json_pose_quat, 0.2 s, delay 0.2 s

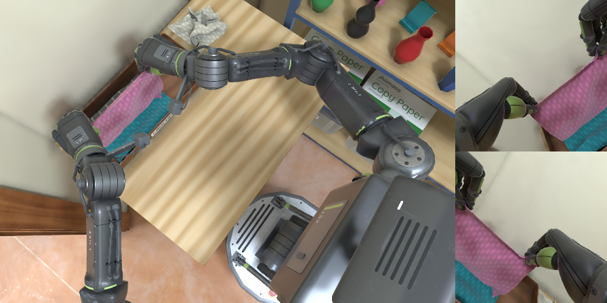R 644 -94 240, 47 7 -88, 87 13 47, 0, tips 14 42 126, 21 54 127, 4 53 126, -13 47 122, -28 49 109. L 659 103 238, 44 -11 -89, -86 24 -46, 0, tips 15 -41 126, 21 -51 126, 5 -49 126, -12 -47 122, -27 -48 110. Base. Camera 253 104 933, 14 -21 -97, -80 -60 1
{"right": {"position": [0.644, -0.094, 0.240], "rotation": [0.158, 0.634, 0.735, 0.183], "gripper": 0.000, "thumb": [0.014, 0.042, 0.126], "index": [0.021, 0.054, 0.127], "middle": [0.004, 0.053, 0.126], "ring": [-0.013, 0.047, 0.122], "little": [-0.028, 0.049, 0.109]}, "left": {"position": [0.659, 0.103, 0.238], "rotation": [0.145, -0.589, 0.773, -0.184], "gripper": 0.000, "thumb": [0.015, -0.041, 0.126], "index": [0.021, -0.051, 0.126], "middle": [0.005, -0.049, 0.126], "ring": [-0.012, -0.047, 0.122], "little": [-0.027, -0.048, 0.110]}, "base": [0.000, 0.000, 0.000]}

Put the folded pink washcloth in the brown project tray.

{"right": {"position": [0.625, -0.094, 0.229], "rotation": [0.152, 0.635, 0.736, 0.177], "thumb": [0.016, 0.063, 0.119], "index": [0.020, 0.041, 0.122], "middle": [0.005, 0.047, 0.124]}, "left": {"position": [0.640, 0.104, 0.226], "rotation": [0.140, -0.590, 0.774, -0.179], "thumb": [0.017, -0.061, 0.119], "index": [0.020, -0.039, 0.121], "middle": [0.005, -0.042, 0.123], "ring": [-0.012, -0.048, 0.122]}}
